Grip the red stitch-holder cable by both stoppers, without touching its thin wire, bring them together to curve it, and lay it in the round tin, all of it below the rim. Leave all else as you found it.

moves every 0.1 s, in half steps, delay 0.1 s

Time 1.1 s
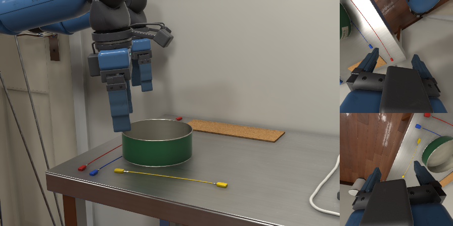C515 R478561462508600503497498600094e402510496 L481572579507600496470506595094e405525615

hold
R500500504501498497500 L502500499498494497500
R499498510502496492500 L504500500496486493500
R499498517501490483500 L512498500490470485500
R498498527498484471494 L521498499485452476494
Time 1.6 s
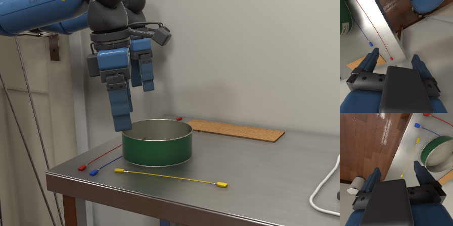C515 R478561463512599504495497600094e401511497 L482572579512599495462509592094e404525616

R497500537491478463500 L524498501479436471500
R495500541482476460487 L530496502473424465493
R495498541473476460500 L532496501469420465500
R494500539464478466500 L530498502468420468500
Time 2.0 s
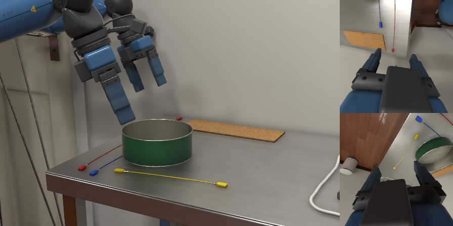C515 R477561471538592498479511597087e386519505 L488572579538592491428536559081e395523620

R492504536457480473490 L531500504469420470490
R490506532452482483500 L529502505467422471500
R488506529448486493488 L529502505466424472488
R485508528444488502500 L528504506465426475500
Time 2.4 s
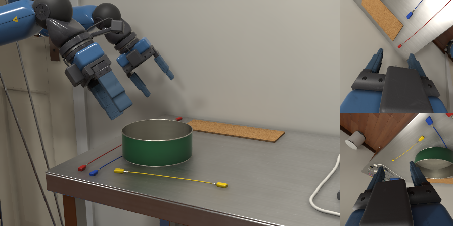C515 R475562480555579472469551580059e366525517 L495572580563578502422562492059e393522625

R482512528443490510488 L526504507463426476488
R478516526444492524500 L524508508461424475500
R476518525446492534488 L524510508461420475488
R474522523453494546500 L521514508458418479500
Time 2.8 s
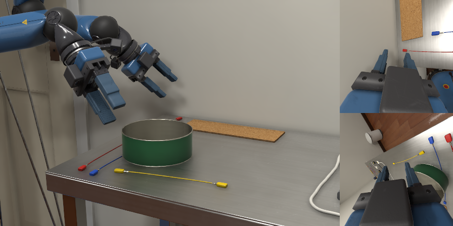C515 R471564485548570447456571554040e362525519 L500573582570569517450565443040e397523624

R471528521462496557492 L520518506455418481492
R466534521474494564500 L519522507453418485500
R465538520486494568497 L516524507452418488496
R464542518498494568500 L513528506453418485500
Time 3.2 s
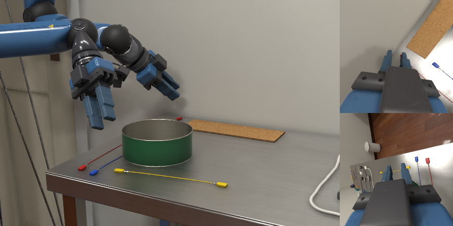C515 R464571490521570431425556534024e371524520 L504578583563569536506542409023e407525616

R465546515506492565500 L510530505458418482500
R468548509510492560500 L508532505462422481500
R472548504511492552500 L507530503469430481500
R477546501509494537500 L507528503480450484500
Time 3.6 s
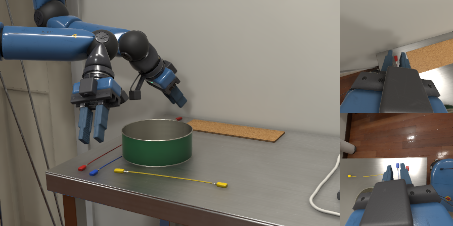C515 R456583492488575435405510529024e386521522 L507585585545575548567507426023e419525606

R482542497506496520500 L506526501489472490500
R485530495 L503520501495488496500
R491520496503500501500 L500512500
L499506498
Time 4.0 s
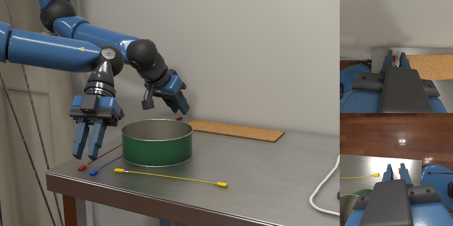C515 R453589492482575436404500527024e388520522 L508590585542575550576500436023e422524603

R500502500
hold
hold
R500502500 L498500501
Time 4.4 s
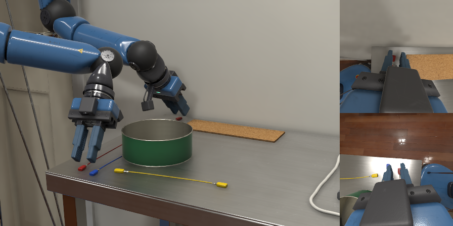C515 R453590492482576437404500527024e388520522 L508590585542575550576500435023e423524603

R498504501 L497504502
R497506502 L497508502
R494508502 L497508502
R494508502 L498508501
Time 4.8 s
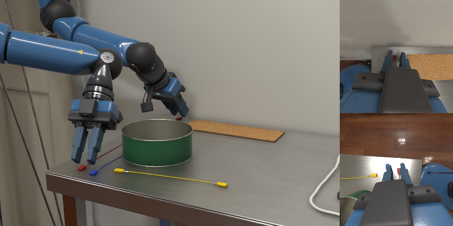C515 R452591492482576437404500527024e388520522 L507592585542575550576500435023e422524603

R495508503 L497508502
R497508502 L498508501
R498508501 L498508501
R500508500 L500506500
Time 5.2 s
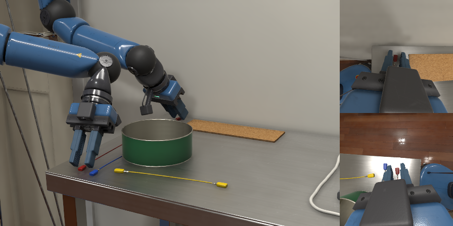C515 R451593492482576437404500527024e388520522 L507593585542575550576500435023e422524603

R500508500 L500506500
R500508500 L500508500
R500500500 L500500500
hold
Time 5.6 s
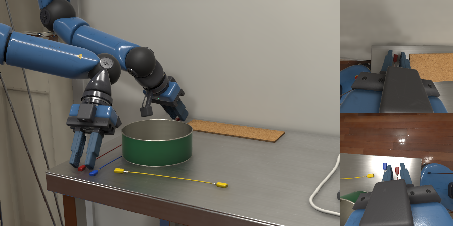C515 R451594492482575437404500527024e389519522 L507594585543575550576500435023e423524603

hold
hold
hold
hold
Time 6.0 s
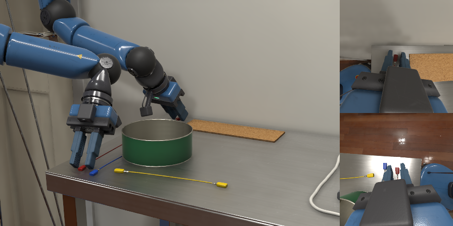C515 R452594492482576437404500527024e388520522 L507594585542575550576500435023e423524603

R499500498500500500477 L501500502500500500477
hold
hold
R500500500
hold
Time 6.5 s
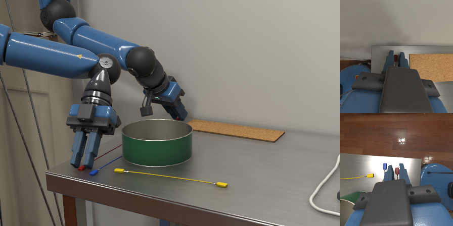C515 R451594492482576437404500527012e388520522 L507594585542575550576500435011e423524603

hold
hold
hold
R501492502498498501500 L501492497499506498500
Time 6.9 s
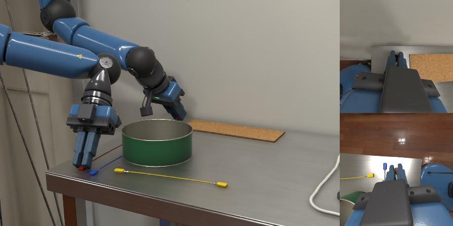C515 R451594492482576437404500527010e388520522 L507594586542575550576500435010e423524603

R503484501498496501500 L500482496499514498500
R507472503498486501500 L499470491500524500500
R512460504497476499500 L499462484502534499500
R518452503496466500500 L501452476502542496500
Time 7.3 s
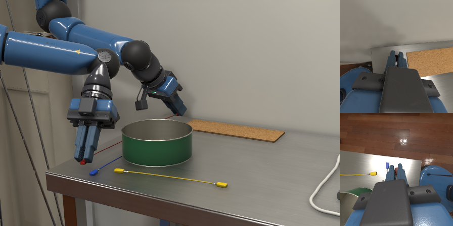C515 R453590493487575435402500520010e386520522 L507589584549575544567500425010e419525606

R525448498494458502500 L506448468503548493500
R531448497491454501500 L509448461505550492500
R537452495490450499500 L510452456504548491500
R542456495492448498500 L512456452502546492500
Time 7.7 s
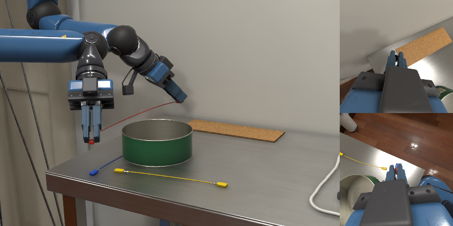C515 R459578493508572431401499488010e377523522 L508578576565572525536500407010e411525613

R543458494493450497500 L513458449502546492500
R545460493492450495500 L513460445502548492500
R548462493492448495500 L512460440500548493500
R553464495495448496500 L514460437498548494500
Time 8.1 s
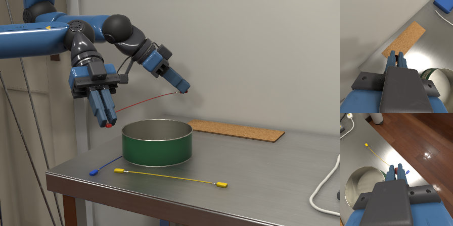C515 R470568491540567437416499446010e367525520 L511568563574567497496500400010e407525616

R557466493495450496500 L516464431498548494500
R558470494495450496500 L517468426498548494500
R559474496497448495500 L516474421497548495500
R563480498498448497500 L514486418498550497500
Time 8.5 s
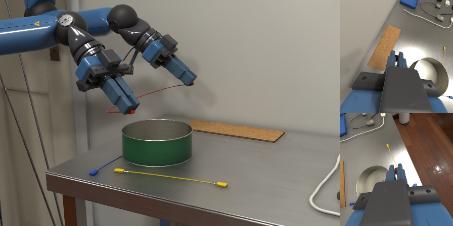C515 R481562490560564452438499421010e366525519 L514561549572564473465500406010e408525615

R563486503498450497500 L509492414498550497500
R566492511500450496500 L505496410498552497500
R566494515501450497500 L503498408498552497500
R566494518501454497500 L502500409499548498500
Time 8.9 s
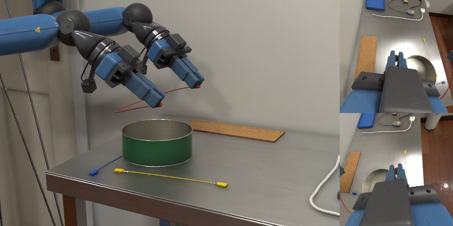C515 R497559491576562481477500403010e374524516 L516560527556561444429500429010e419525607

R562496520501458497500 L499500416497544499500
R549496518499466498500 L497500428497538499500
R538496516499474498500 L497500443500530500500
R525498513500482500500 L495498463500520500500
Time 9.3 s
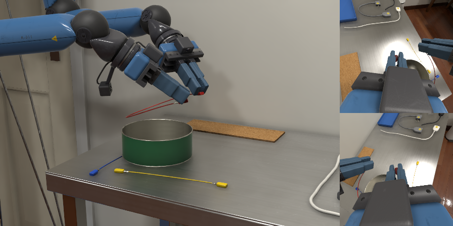C515 R508559495580560500500500400010e382522513 L516560512540560431413500450010e427523601

R514500508500490500500 L496498479500512500500
L498500489
hold
L498500501
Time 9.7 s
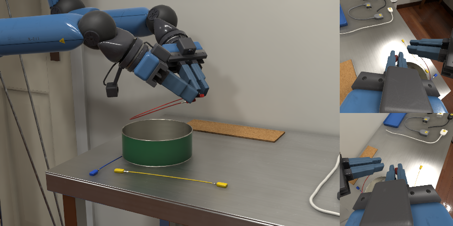C515 R511559496580560505507499400010e386520512 L516560508535560428410500457010e431522598

hold
hold
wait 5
R500508500 L501510502501500502500
R500518500500498500500 L499522503
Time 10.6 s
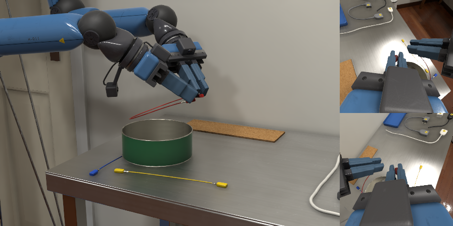C515 R511559496580560505507500400010e386520512 L516560508535560428410500457010e431522598

R500532500498498501500 L498536501502502499500
R499544498 L494550499503506498500
R499550498498500504500 L493552497506512494500
R499546498 L489548497508518490500
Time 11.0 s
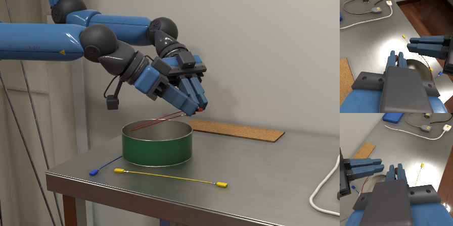C515 R511567496579561505508499400010e387520512 L515569508533561428408502460010e432522597

R496532500497500502500 L483534499513522487500
R493518500 L477520501516524488500
R493510500498502501500 L472512501518526487500
R493506500498502504500 L472510501516526485500
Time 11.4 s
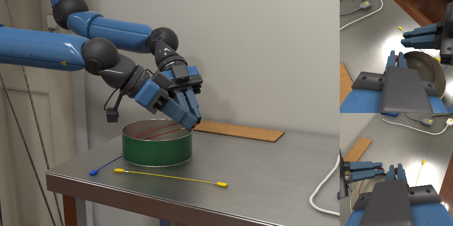C515 R510574496578562504507497400010e388519512 L510576508526566430403516479010e433521596

R492506503 L473510503514524484500
R495506503498500501500 L474510504514524484500
R495504503497500502500 L477514505514522481500
R497502502 L482520505516518480500
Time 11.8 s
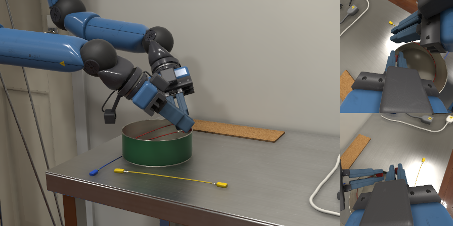C515 R509575496577564503507495400010e387520512 L505578508522570432404528497010e431522597

R498502504499498503500 L488534503515508483500
R499502503499498503500 L496548500515498486500
R501502502 L499548498511496491500
R501502502 L502538499508496495500
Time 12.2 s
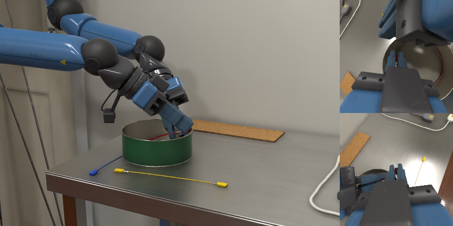C515 R508575496576565502508495400010e388520512 L503587508528575439408539505010e430522596

R501500502500498500500 L502526499
R501500502 L500514500502498499500
hold
hold
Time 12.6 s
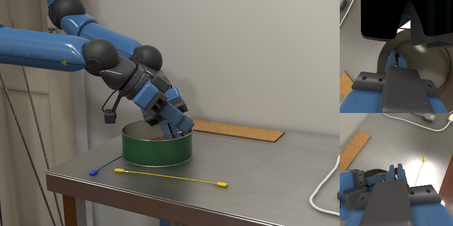C515 R509576497576565503509495401010e388519512 L504592508530576442409540505010e431521594

L500500500
hold
hold
hold
hold
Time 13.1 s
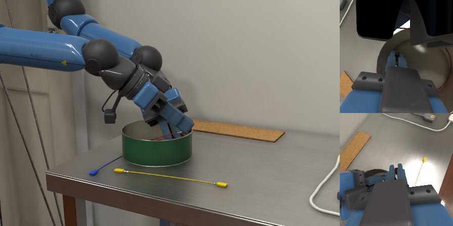C515 R509576497576565503509495401010e388519512 L504592508530576442409540505010e431521594

hold
hold
L498500501500500500510
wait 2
L500498500
L499498503
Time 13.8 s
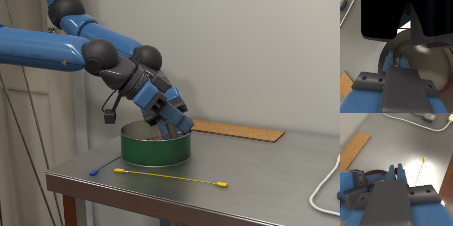C515 R509576497576565503509495401010e388519512 L504592508530576442409540505020e431521594

L499488503501496502500
L500470507499492503500
L498448515496484505500
R498498501498498501500 L495432527495476508500
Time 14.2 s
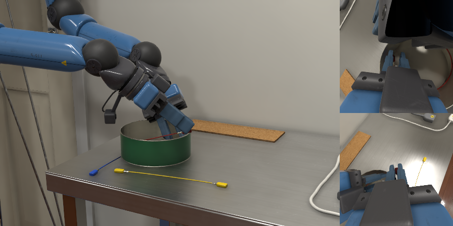C515 R509576497576565503509495401010e388519512 L504589509531576443408539502020e429522595

R498498504498496501500 L494426535491472513500
R498498508497488502500 L492432540488470515500
R497500521491472501500 L494450539487472513500
R497500528487458501500 L494466535488478510500
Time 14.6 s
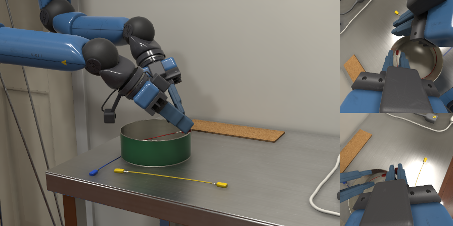C515 R508576498575566506513493401010e388519512 L502573516536575445407531481020e422524603

R496500531484452501500 L494476532486482509500
R493500530484450501500 L494480532486482509507
R491500531483452499500 L491480534486480509500
R490502530483452496500 L484478538484476508522
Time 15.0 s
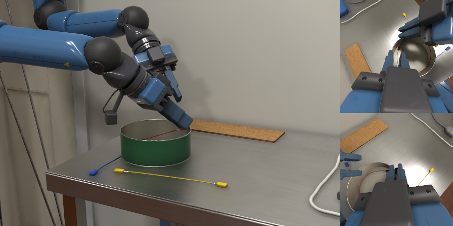C515 R507576504570568523546482413010e391518510 L501567524539573444409521464020e416525608

R489506528482452495500 L480476543482470509500
R487514525482456495500 L474478549482466509538
R488528519481466496500 L467480556481462507500
R493540511479478497500 L459482559483462506514
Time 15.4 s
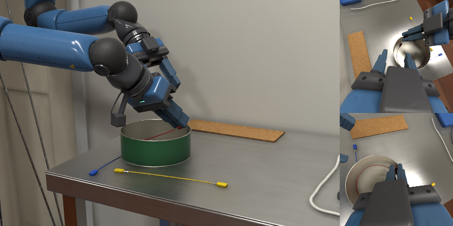C515 R505578510561570537572470437010e394517509 L497562534547568444419509443056e406525616

R497552507478492499500 L461488551488470503500
R501556502482502502500 L470494538492478503500
R503542498488506503500 L482498523496488500500
R503524498 L492500510500494500500
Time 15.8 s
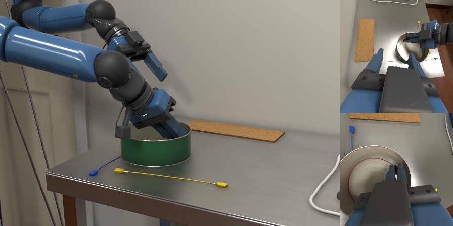C515 R504588512558575532577461449010e397515510 L489560545557565450434500425070e395522627

R500510500497502502500 L497500502
hold
hold
hold
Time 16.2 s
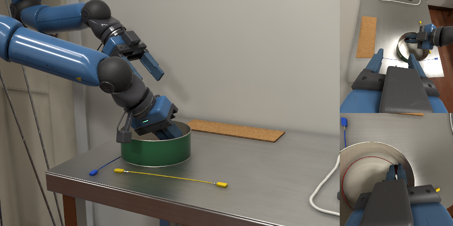C515 R505591512558577528576461449010e399515510 L488560546559565451436500423070e394522628

hold
R500500500500500500510
hold
hold
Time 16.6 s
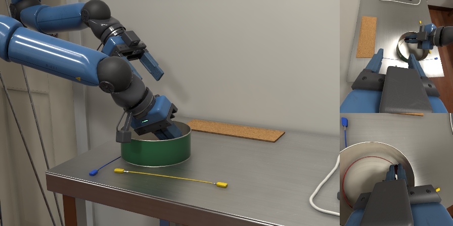C515 R505591512558577528576461449010e399515510 L487560546559565451436500423070e394522628

hold
hold
hold
hold
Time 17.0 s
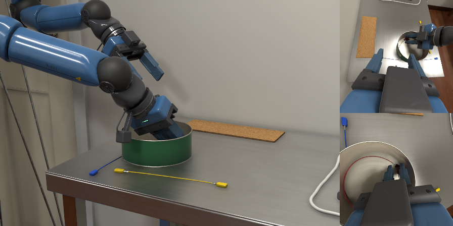C515 R505591512558577528576461449020e399515510 L487560546559565451436500423070e394522628

R498496497500504500500
R494488494500510500500
R489476490503522501500
R486462485503536501500
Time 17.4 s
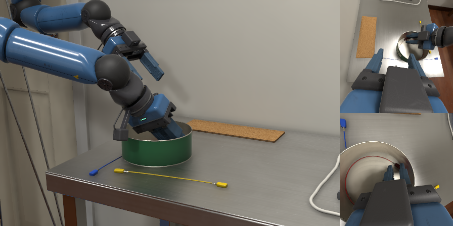C515 R504589511560577523572462442020e394517512 L488560546558565451436500423070e394522628

R482454483504542500500
R479452482507544500500
R474450478509546499500
R469450477512548497505
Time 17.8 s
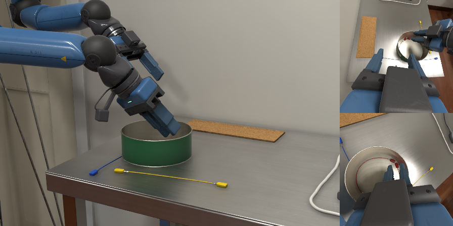C515 R499580507564576508552464422020e385521514 L487560546559565451436500423070e394522628

R458450479523548495500
R442446480531546490534
R428450479535546485500
R422456481534550483534
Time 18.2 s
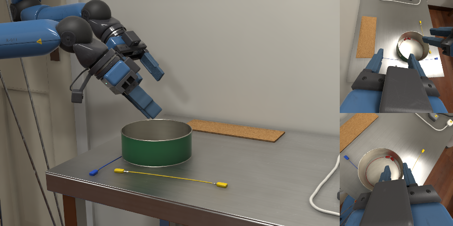C515 R489568502569572498519479404043e372524517 L488560546558565451436500423070e394522628

R424462484527548483500
R428470487519544486500
R444482490514534491500
R465492494508522495500
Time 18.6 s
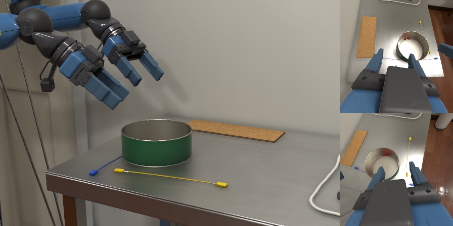C515 R472560499574565485483497401070e351525520 L487560546559565451436500423070e394522628

R482498497503512498500
L502500499
hold
hold
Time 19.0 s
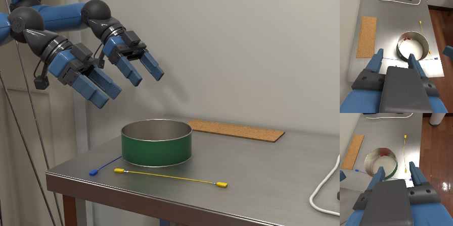C515 R469560498574565481476500403070e346524520 L488560546559565451436500423070e394522628

hold
hold
hold
hold
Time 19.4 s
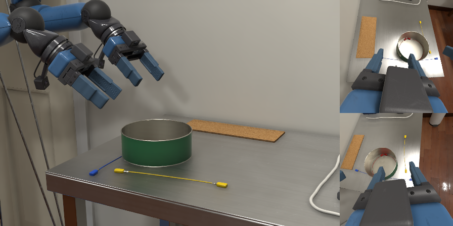C515 R469560498574565481476500403070e346524520 L488560546559565451436500423070e394522628

hold
hold
hold
hold
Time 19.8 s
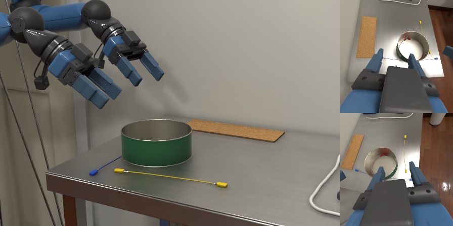C515 R469560498574565481476500403070e346524520 L488560546559565451436500423070e394522628

done
